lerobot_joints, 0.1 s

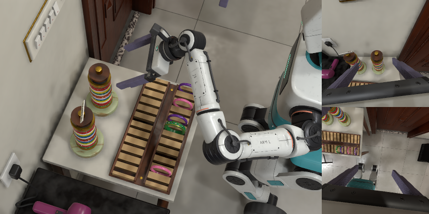R joints 151 12 -116 59 145 -113 45, 408 -109 397, 0 0 -100, 0 -100 0, 128. L joints 118 38 -91 92 71 -86 -115, 630 221 287, 71 15 -69, 21 -98 1, 128. Torso joints 215. Base. Camera 337 941 1531, 10 -45 -89, -94 -33 6
{"right_j1.pos": 150.6, "right_j2.pos": 12.3, "right_j3.pos": -116.1, "right_j4.pos": 59.2, "right_j5.pos": 145.4, "right_j6.pos": -113.2, "right_j7.pos": 44.5, "right_grip.pos": 100, "left_j1.pos": 118.3, "left_j2.pos": 37.7, "left_j3.pos": -91.2, "left_j4.pos": 92.2, "left_j5.pos": 71.0, "left_j6.pos": -86.0, "left_j7.pos": -114.7, "left_grip.pos": 100, "t1.pos": 215.2, "forward.pos": 0.0, "left.pos": 0.0, "turn_left.pos": 0.0}

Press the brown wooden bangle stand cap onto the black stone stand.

{"right_j1.pos": 150.6, "right_j2.pos": 12.3, "right_j3.pos": -116.1, "right_j4.pos": 59.2, "right_j5.pos": 145.4, "right_j6.pos": -113.1, "right_j7.pos": 44.6, "right_grip.pos": 100, "left_j1.pos": 118.7, "left_j2.pos": 37.6, "left_j3.pos": -91.1, "left_j4.pos": 92.4, "left_j5.pos": 71.3, "left_j6.pos": -86.7, "left_j7.pos": -114.9, "left_grip.pos": 100, "t1.pos": 215.2, "forward.pos": -0.2, "left.pos": 0.0, "turn_left.pos": 0.0}
